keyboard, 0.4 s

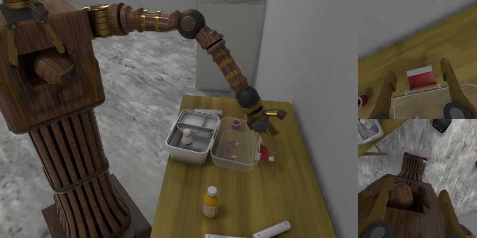R -368 286 650, 0 100 0, -80 -1 -60, 100. L 337 655 705, 55 81 -19, -32 0 -95, 100. Camera 758, 0 61 79, 100 1 0

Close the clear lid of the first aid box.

L> d9 f31 s3
